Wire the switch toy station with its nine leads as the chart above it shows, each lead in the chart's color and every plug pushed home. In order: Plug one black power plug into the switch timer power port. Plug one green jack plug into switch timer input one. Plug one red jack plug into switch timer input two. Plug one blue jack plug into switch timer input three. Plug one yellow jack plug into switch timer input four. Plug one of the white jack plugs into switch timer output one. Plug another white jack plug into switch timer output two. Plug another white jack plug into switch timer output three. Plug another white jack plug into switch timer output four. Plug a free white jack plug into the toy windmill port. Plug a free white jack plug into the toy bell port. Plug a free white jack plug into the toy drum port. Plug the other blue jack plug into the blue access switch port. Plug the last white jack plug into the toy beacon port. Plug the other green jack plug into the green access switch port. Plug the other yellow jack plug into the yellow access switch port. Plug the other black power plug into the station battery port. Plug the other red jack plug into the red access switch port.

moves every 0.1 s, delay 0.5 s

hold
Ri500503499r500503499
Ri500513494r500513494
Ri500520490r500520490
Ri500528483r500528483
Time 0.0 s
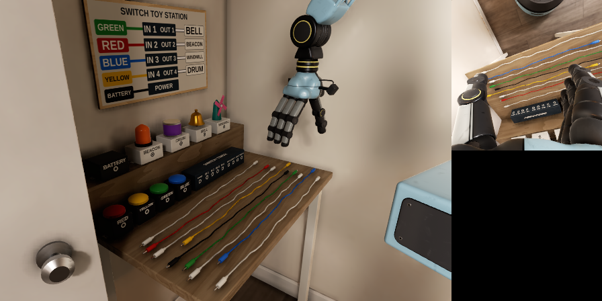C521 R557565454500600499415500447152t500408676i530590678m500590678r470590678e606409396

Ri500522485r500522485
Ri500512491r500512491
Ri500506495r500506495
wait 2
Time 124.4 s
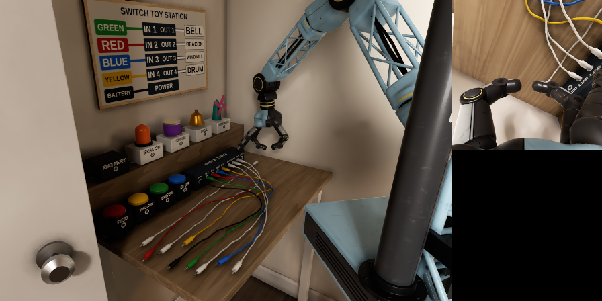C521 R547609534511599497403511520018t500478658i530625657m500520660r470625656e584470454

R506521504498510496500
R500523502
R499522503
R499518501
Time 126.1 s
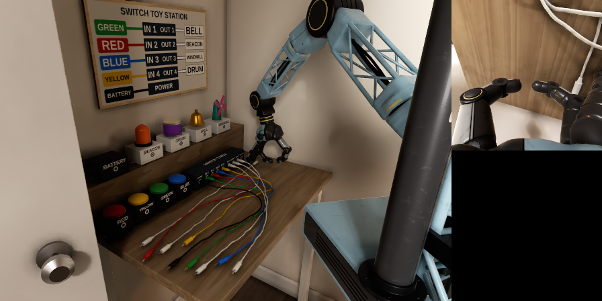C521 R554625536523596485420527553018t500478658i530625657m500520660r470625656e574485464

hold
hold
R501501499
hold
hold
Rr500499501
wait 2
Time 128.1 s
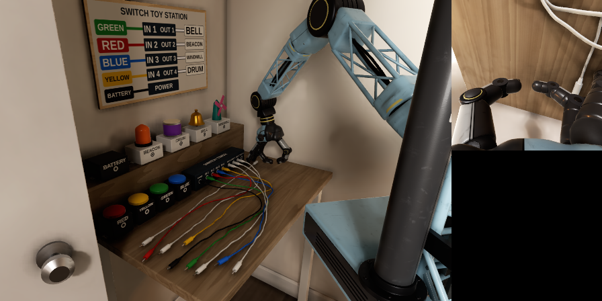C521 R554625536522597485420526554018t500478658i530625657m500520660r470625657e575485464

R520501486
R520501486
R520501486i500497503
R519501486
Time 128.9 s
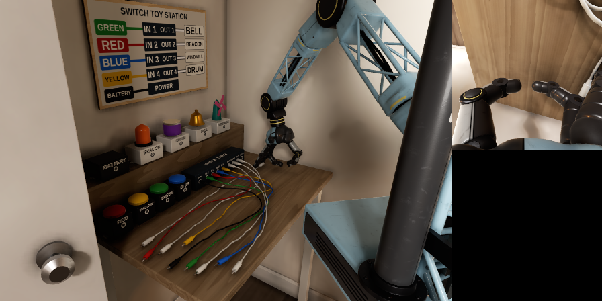C521 R565625528521597486420526554018t500478658i530626656m500520660r470626656e580478460

Ri500498502r500495503
Rr500503496
R502502500i500501500r500504495
Rt500499500m500501500r500505494
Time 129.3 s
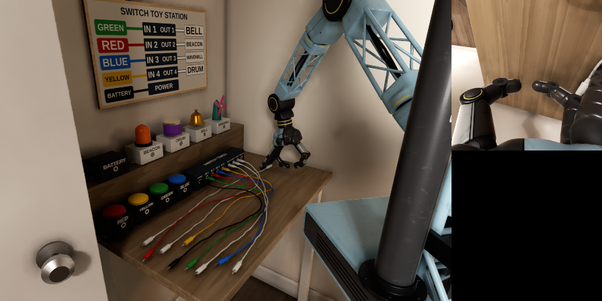C521 R570625524521597486420526554018t500478658i530625657m500520660r470623658e583475459

R500500501499500499500r500504494
R498498502500501500500r500505493
R493495506502502503500t500499500i500503497r500506492
R488491511504504506500i500502498r500505494
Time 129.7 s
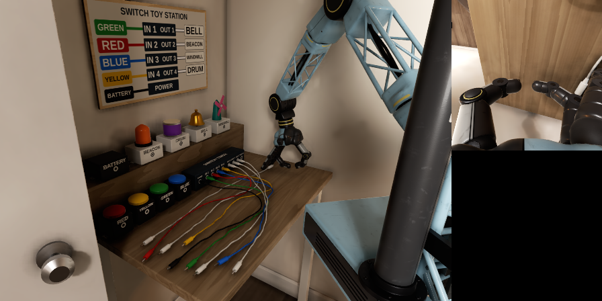C521 R571625524521597486419525554018t500478658i530623658m500520660r470621660e583474458

R483490517506507508500r500503497
R479492521506511508500i500502498r500502498
R476495524506513508500
R475496525507514508500i500503497r500503497
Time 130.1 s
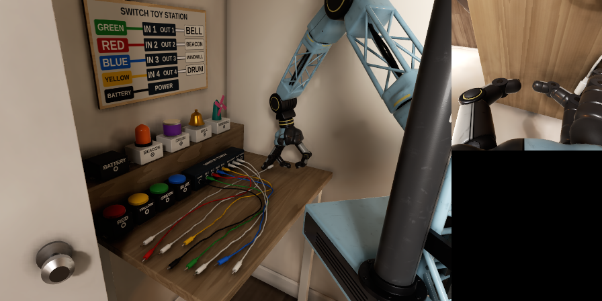C521 R570625525519597487420523555020t500477658i530623659m500521660r470622659e584474458

R477496523507514507500r500503497
R479496521507512507500
R484497516506509505500r500503497
R489498511504506504500r500503497
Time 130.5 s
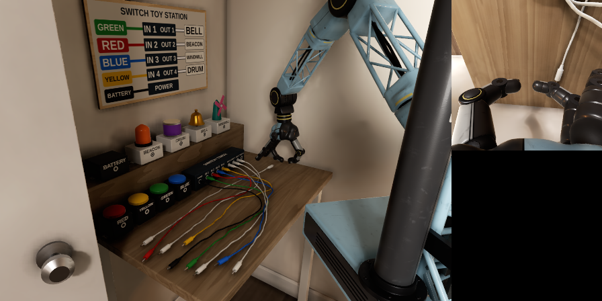C521 R562621533507600493426510567020t500477658i530622659m500521660r470621660e586474458

R494499506502503502500r500503497
Rr500503497
Rr500503497
Rr500506494
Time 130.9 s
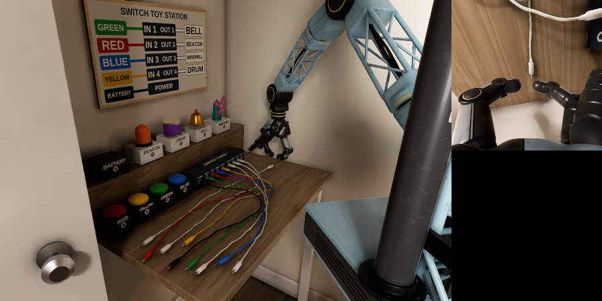C521 R553620541499600501437498578020t500477658i530622659m500521660r470620661e585475458

Rt500501500i500502498m500499500r500507494
R499501499i500504497
R498504497r500504497
R495510494i500502498r500503497
R493515491r500501499
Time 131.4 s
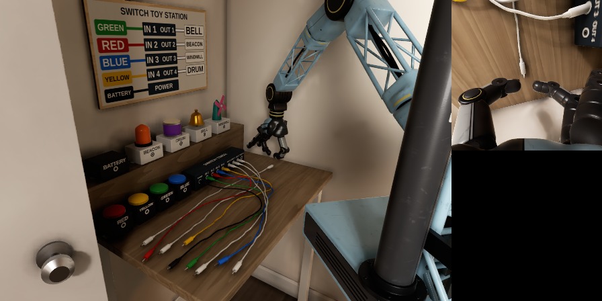C521 R551620543497600504441495580020t500477658i530622659m500521660r470618663e584475459

R493519491
R494520492
R497518496
R499514498
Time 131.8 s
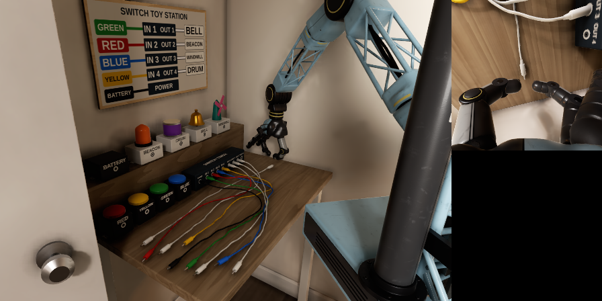C521 R550622542497600504441495580019t500478658i530625657m500520660r470623658e583475459

R500510500
R500507500
R500504500
hold
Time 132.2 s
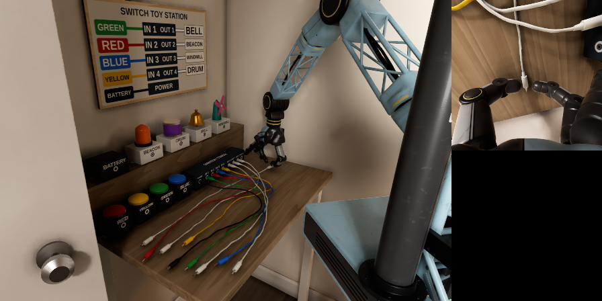C521 R548629539497600503441495580019t500478658i530625657m500520660r470625657e581478461

hold
R500499500
R500497500t500503501m500496500
Rt500504501m500495500
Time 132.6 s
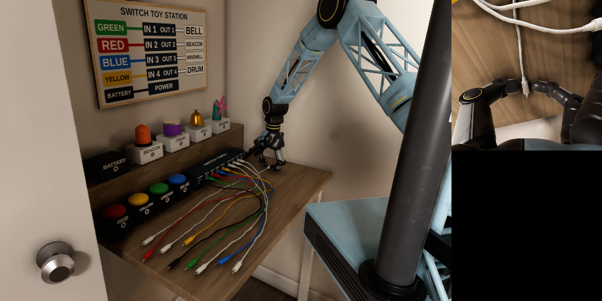C521 R548632539497600504441495580018t500478657i530625657m500520660r470625657e580480462

Rt500505500m500495500
Rt500504500m500495500
Rt500504500m500495500
Rm500495500
Rt500499500m500499500
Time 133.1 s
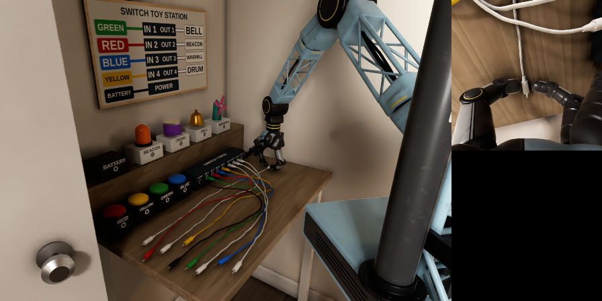C521 R548632539497600504441495580015t500479658i530625657m500518660r470625657e581480462

Rt500502498i500498502m500495497r500498502
R500499500t500503498i500496503m500494497r500497503
R500496500t500504498i500496504
R500491500i500497503
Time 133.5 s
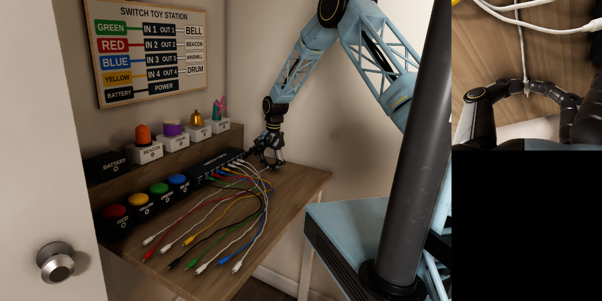C521 R548631539497600504441495580005t500484659i530625657m500513661r470625657e581479462

R501486499t500504498i500497503m500494497r500498501
R503477498501498500500t500505497i500499501m500493496r500498501
R505469496501495501500m500492496r500499501
R505469495501489501500t500506497m500491495r500496503
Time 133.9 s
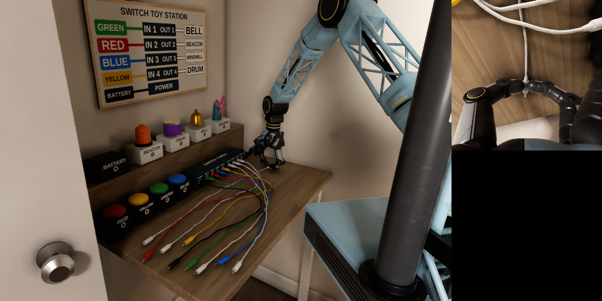C521 R548631539497600504441495580004t500484658i530621660m500511660r470622659e581479461

R505475496502483502500
R503481497502480502500t500507496i500499501m500490494r500497502
R503483497502480502500m500489494r500498502
R502485498502481503500
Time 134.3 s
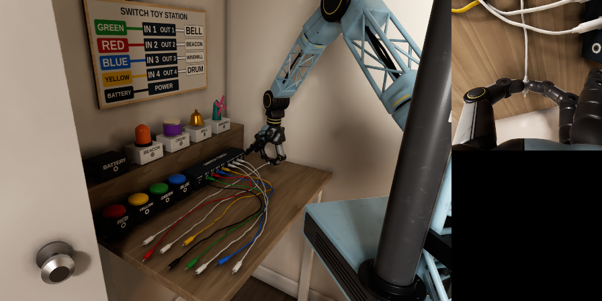C521 R549622538496600505438494578004t500484658i530620662m500511660r470620661e583473457

R502486498501481503500t500508496i500499501m500487493r500497502
R502489498501480503500t500509495r500501499
R500490498501480503500i500499501m500486492r500501499
R499493498501481503500t500510494m500485491r500498501
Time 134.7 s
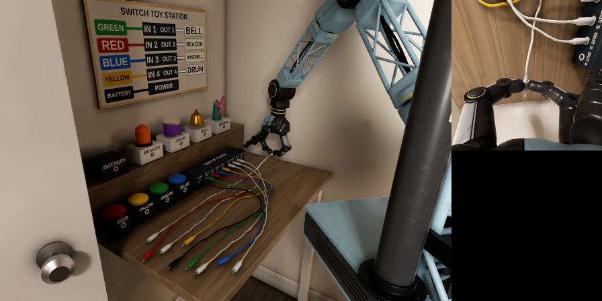C521 R550614537493600506422491562004t500484658i530620662m500511660r470616664e589469454

R498494499500481503500
R497496499500480503500t500511494i500499501m500483490r500497502
R496498500500480504500r500498501
R495500500500481504500t500511493m500482489r500498501
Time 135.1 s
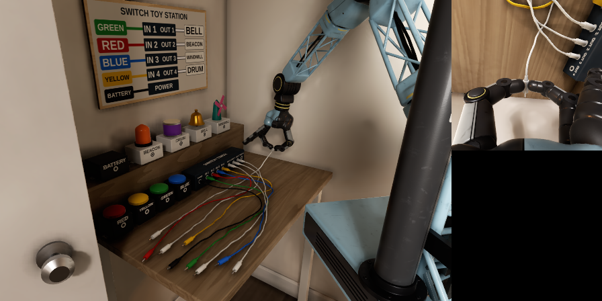C521 R551608536486599505407485535004t500484658i530618663m500511660r470615665e600466452

R494501501499481504500
R493502501499480503500t500512492i500498501m500481487r500499501
R493503501499480503500
R492504501499481503500t500513492m500479487r500498501
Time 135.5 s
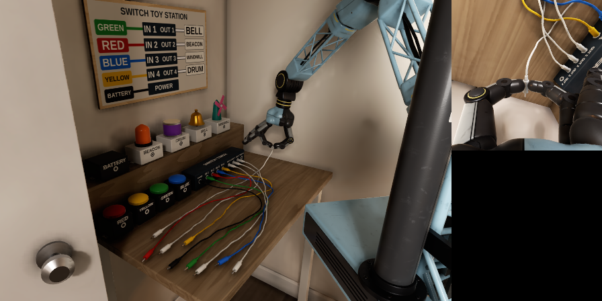C521 R549607536481598502402481507004t500484658i530618663m500511661r470612667e607468454

R490506501499481504500i500495503m500479486r500498501
R489507502499481504500t500514491i500494504m500478485r500498501
R490507503499480503500i500493505m500477485
R489508502498480503500
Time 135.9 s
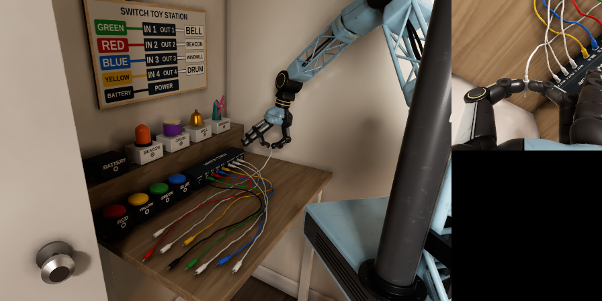C521 R547607536478597496404477483004t500484658i530616665m500511661r470610668e612472458

R488509502498481503500t500515490i500496502m500476483r500498501
R488510503498481503500
R486511503498481502500t500516489i500498501m500475482r500498502
R485515505498481502500
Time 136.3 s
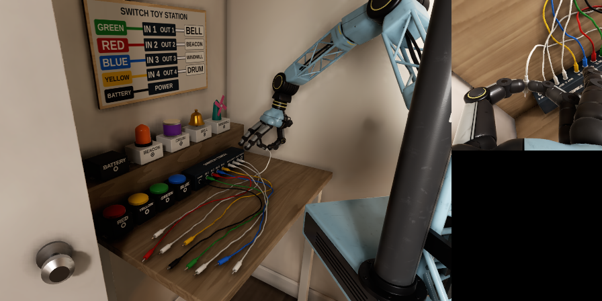C521 R542610536475596487415472455003t500484659i530610668m500511661r470608669e616481466

R483518506498482502500t500517489i500499501m500474481r500498501
R484521507498488501500
R485521508499495500500t500518488i500498501m500473480r500498501
R490517507500499500500i500498501m500472479r500498501
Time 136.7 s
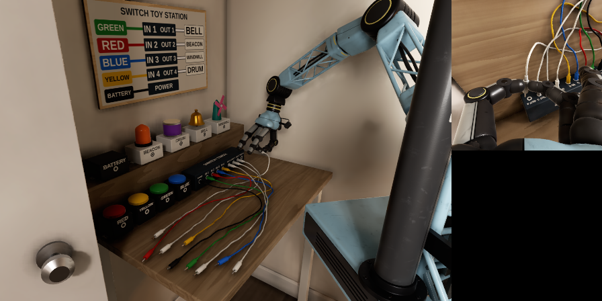C521 R538613537476595478430467436003t500484659i530606671m500511661r470607670e616488471

R494511505
Rt500519487i500498501m500471478r500498501
hold
Rt500520486i500498501m500470477r500498501
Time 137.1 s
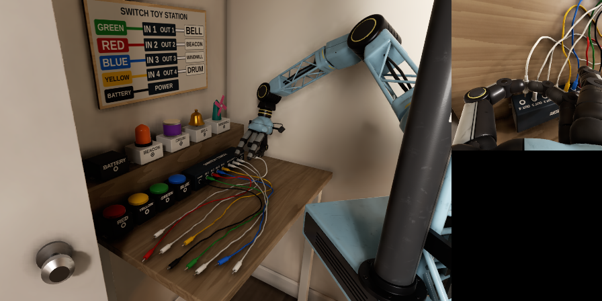C521 R531622540480593470446464424003t500485659i530605671m500511661r470604671e610504480

R500500500
Ri500509495m500469476r500509495
Ri500521486r500520487
Ri500521485r500521485
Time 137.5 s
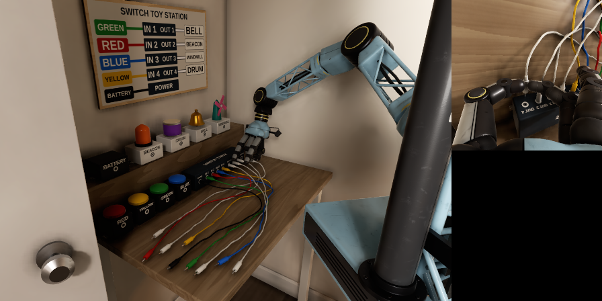C521 R529624541479593470446464424003t500485659i530603672m500511661r470603672e608506482

Ri500515488r500516487
Rr500508493
hold
hold
Ri500501499
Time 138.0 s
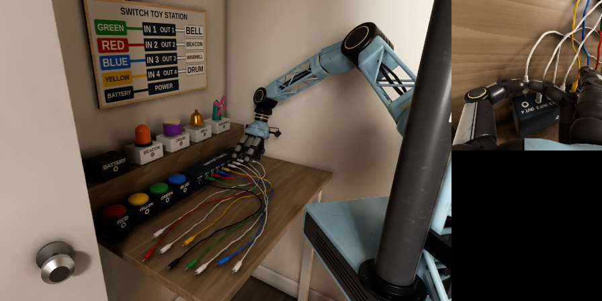C521 R529624541479593471446464424003t500485659i530616665m500511661r470615665e608506482

hold
hold
R499499501
R497499502
R494499503
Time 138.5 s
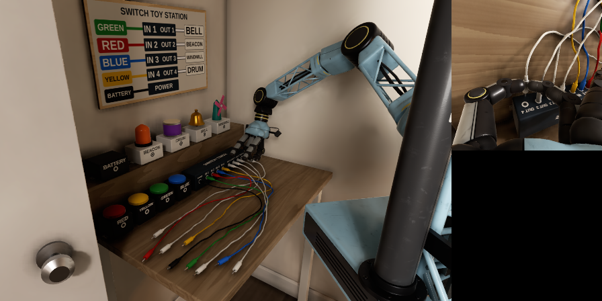C521 R529624541479593471446464424003t500485659i530626656m500511661r470626655e608506482

R493499504
R492499506
R492500506
R493500505
R494499504
R496499503
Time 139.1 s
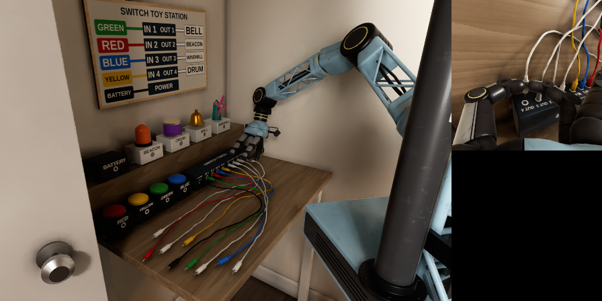C521 R528624542479593471446464424003t500485659i530626655m500511661r470626655e606507482

R497500502
hold
hold
R496499503
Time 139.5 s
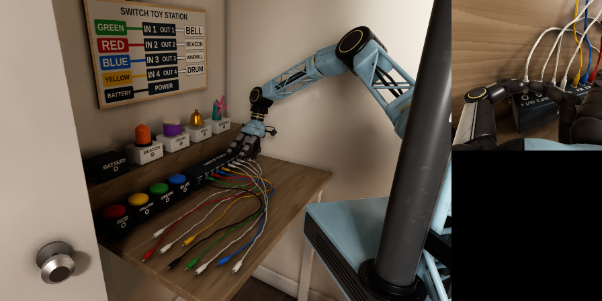C521 R525624544479593470446464424003t500485659i530626655m500511661r470626655e604509483

R493499505
R491500506
R491499506
hold
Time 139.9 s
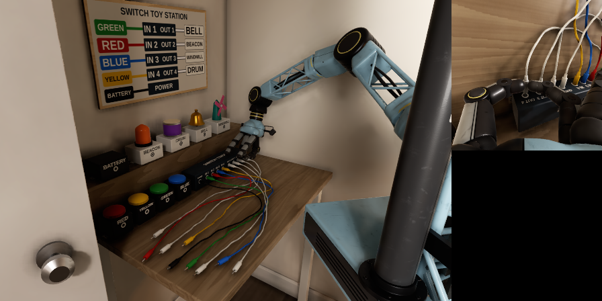C521 R524624545479593471446464424003t500485659i530626655m500511661r470626655e603510483

hold
R497499502
R498499501
R499499500
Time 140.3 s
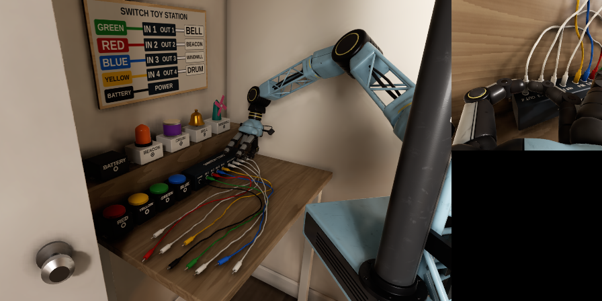C521 R522624546480593470446464424003t500485659i530626655m500511661r470626655e602511484

hold
hold
Rt500515490m500475483
R499499500t500505497m500491495
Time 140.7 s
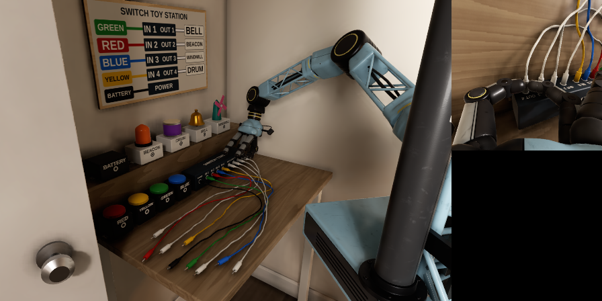C521 R522624546480593471446464424003t500485659i530626655m500511661r470626655e601511484

Rt500499500m500500501
Rm500501500
Rt500499500
Rt500499500m500502500
Rt500496500m500504500
R500500499t500493500m500507500
Rt500493499i500499501m500507499r500499501
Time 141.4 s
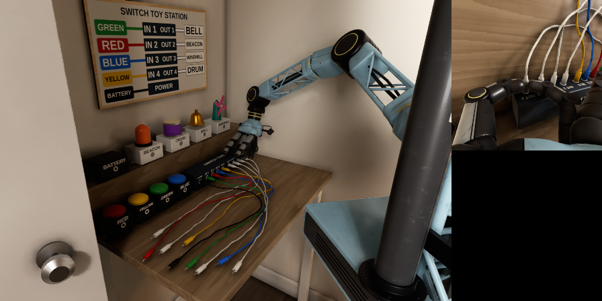C521 R522624546479593471446464424004t500484659i530626655m500511661r470626655e602511484

Rt500497499
hold
Ri500499501
Rt500501500
R502498500
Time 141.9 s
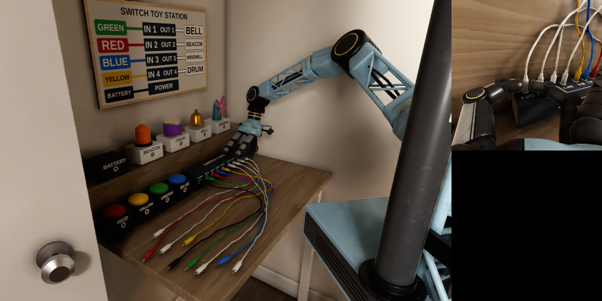C521 R522624546479593471446464424014t500479659i530626655m500516661r470626655e602511484

R504494500501500499500
R508487499502500498500
R512480496503500498500
R519474489504499498500
R522472479504499498500
R512474466503496497500
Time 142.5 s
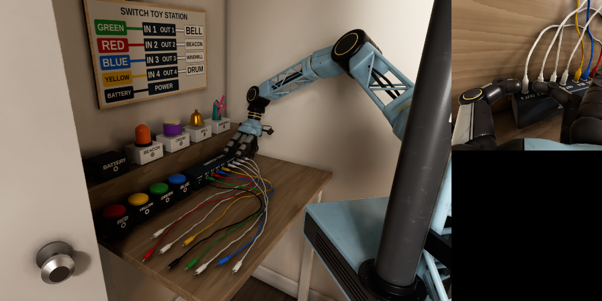C521 R522624546479593471446464424019t500478658i530625657m500520660r470625656e602511484

R497481457503492497500
R482489452502489498500
R475494450502488498500
R471496450501488499500
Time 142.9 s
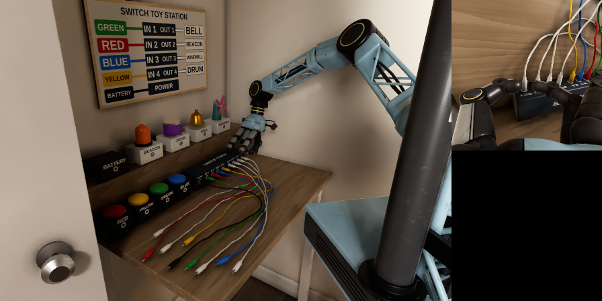C521 R527617545482595475445469422018t500478658i530625657m500520660r470625656e605502480

R469496450502488499500
R471497450502488499500
R471496450502488499500
R471496450501488499500
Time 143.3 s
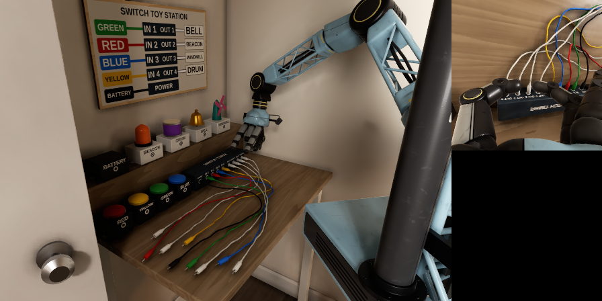C521 R526608526488597478454475415018t500478658i530625657m500520660r470625656e606484469

R471496450501488499500
R471497450502487499500
R471497450502487500500
R471496450502488500500
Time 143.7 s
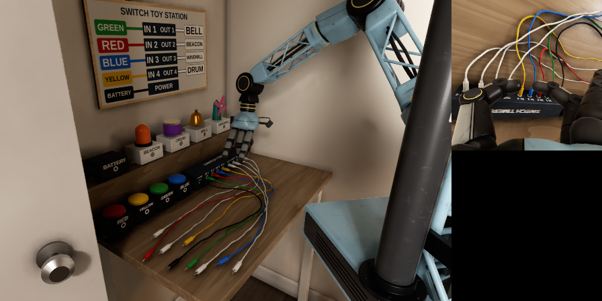C521 R516607508492598480466478408018t500478658i530625657m500520660r470625656e600478464

R471496450502488500500
R470496450502488500500
R471496450502488500500
R472497450502488500500
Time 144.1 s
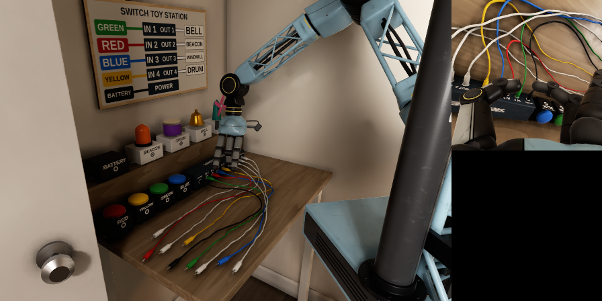C521 R504606488497598482483481403018t500478658i530625657m500520660r470625656e592473458

R471497450502488501500
R471497450502488501500
R472496450502488501500
R472496450502488500500
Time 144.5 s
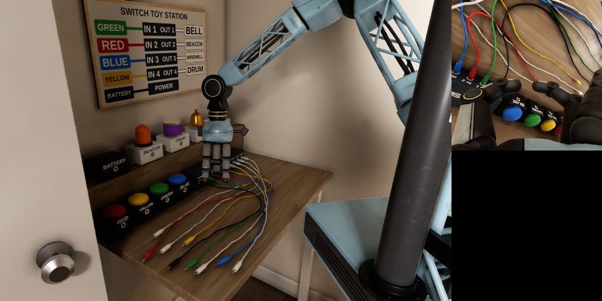C521 R492605467500599485500485401018t500478658i530625657m500520660r470625656e582469452

R471496450502488501500
R471496449502488501500
R472496450502488501500
R474497453502489501500
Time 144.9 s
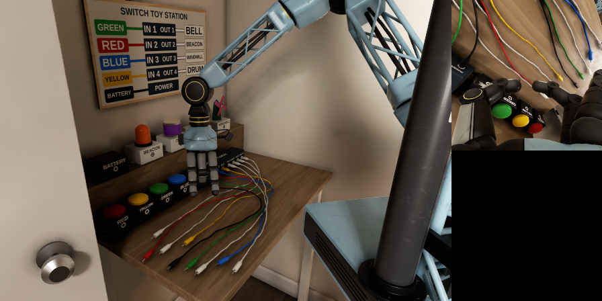C521 R479603444502599489519489402018t500478658i530625657m500520660r470625656e569466444

R476498459501490501500
R482498468501492501500
R487498477501494501500
R493499487
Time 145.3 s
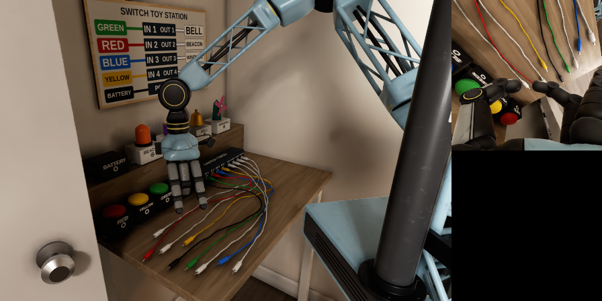C521 R467602424503600493536492407018t500478658i530625657m500520660r470625656e558466438

hold
hold
hold
R506501497499498500500
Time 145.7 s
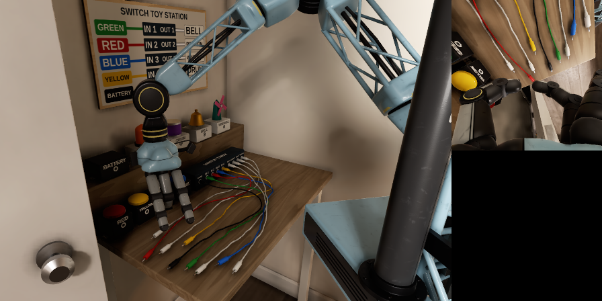C521 R458601409503600496548494412018t500478658i530625657m500520660r470625656e549468433

R514503493500495500500
R526505486500490500500
R536507479500486500500
R544509476500484500500
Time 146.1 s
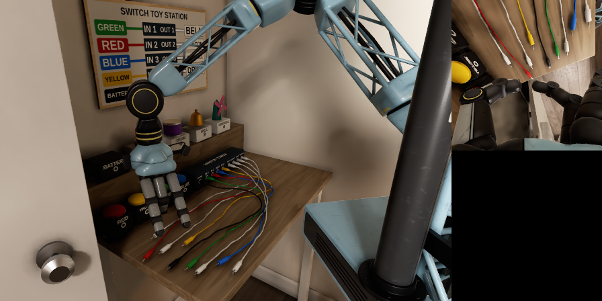C521 R457601407503600496549495413018t500478658i530625657m500520660r470625656e549468432

R547510475500484500500
R548511474500484500500
R547513474499484499500
R545516475499485499500
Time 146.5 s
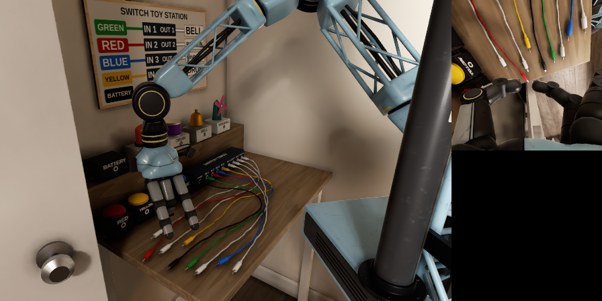C521 R464602402503600496558495418018t500478658i530625657m500520660r470625656e553465432

R541520477499486499500
R537523480500488499500
R532523483500491500500
R524518487500494500500
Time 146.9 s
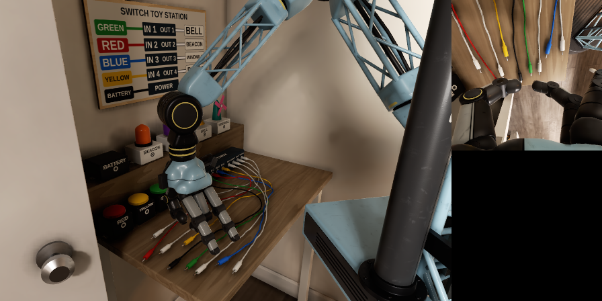C521 R481606393503600497573496432018t500478658i530625657m500520660r470625656e558460429

R516512492499496499500
R507505496
R502502499
hold
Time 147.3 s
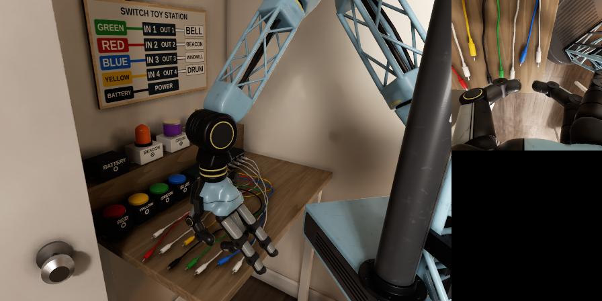C521 R498614384504600498585495448018t500478658i530625657m500520660r470625656e559458427

hold
R500503501500499501500
R502508503501498501500
R504515505501496501500
